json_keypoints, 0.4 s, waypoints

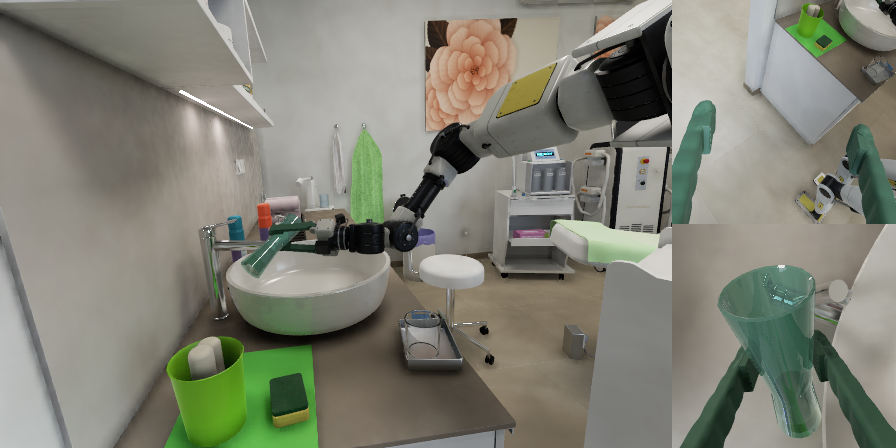R 703 -666 998, 94 -34 0, -17 -47 -87, 44. L 323 458 1273, 50 -64 -58, -74 -67 9, 124. Camera 627 198 1220, -9 -97 -22, -99 11 -7
{"right": {"points": [589.9, -624.6, 998.2, 708.2, -650.6, 1026.0, 697.1, -680.9, 970.2]}, "left": {"points": [262.7, 534.5, 1342.9, 270.1, 410.0, 1279.6, 376.5, 506.1, 1266.6]}}

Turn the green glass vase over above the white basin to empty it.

{"right": {"points": [589.8, -624.4, 1000.0, 702.9, -664.7, 1026.2, 702.3, -665.9, 973.2]}, "left": {"points": [262.4, 534.6, 1343.0, 269.8, 410.1, 1279.6, 376.2, 506.2, 1266.7]}}
